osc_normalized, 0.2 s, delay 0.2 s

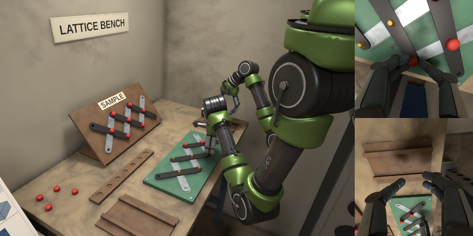R 374 -376 95, -1 0 -100, -100 -1 1, 35, tips 0 -26 145, 12 25 146, -12 26 147. L 346 -94 30, -3 7 -100, 20 -98 -8, 17, tips 0 18 145, 12 -17 147, -12 -16 146. Base. Camera 119 702 613, 39 -79 -47, -88 -46 5

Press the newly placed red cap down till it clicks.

[0.000, 0.000, 0.000, 0.000, 0.000, 0.000, 0.45, 0.000, 0.000, 0.000, 0.000, 0.000, 0.000, 0.000, 0.000, 0.000, 0.000, -0.004, 0.043, -0.029, -0.020, 0.000, 0.84, 0.000, -0.032, 0.000, 0.000, 0.031, 0.001, 0.000, 0.032, 0.000, 0.000, 0.000, 0.000]
